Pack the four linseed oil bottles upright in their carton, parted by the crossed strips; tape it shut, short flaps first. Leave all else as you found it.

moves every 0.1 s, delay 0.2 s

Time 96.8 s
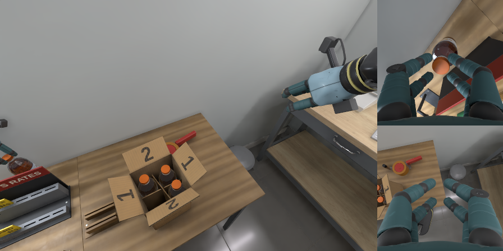C548 R566566332485582556597500526012t519486631i519514631m481514631r481486631e626543249 L328634334488598513589517458022t518519631i519481631m481481631r481519631e382560269 E500548

L501500498t500501500
Lt500496500i500505500m500504500r500496500
Li500505500
Lt500496500i500505500
Lt500495500i500505500m500504500r500496500
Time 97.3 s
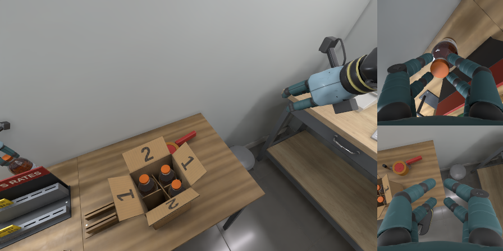C548 R566566332485582556597500526012t519486631i519514631m481514631r481486631e626543249 L328636334488598513589517458018t518517631i519483631m481482631r481517631e382561270 E500548

Li500505500m500504500r500496500
Lt500495500i500505500m500499500r500501500
Lt500495500i500500499m500499500
Lt500497499i500506498m500506498r500494498
Lt500492496i500516493m500517493r500484494
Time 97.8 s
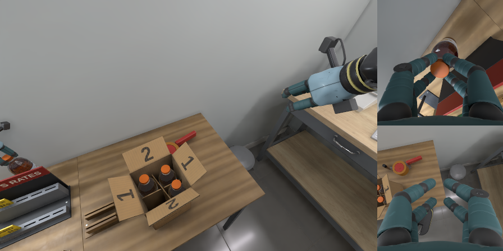C548 R566566332485582556597500526012t519486631i519514631m481514631r481486631e625543249 L328636334488598513589517458006t519510631i519488632m481484631r481516631e382561270 E500548

Lt500488493i500523488m500525489r500477490
L501497499t500488494m500523489
L501492499t500489494r500479489
L502484499i500518490
L502469498t499489494i500520488m500522488r500476488
L503454497t499488493i500522486m500524486r500474485
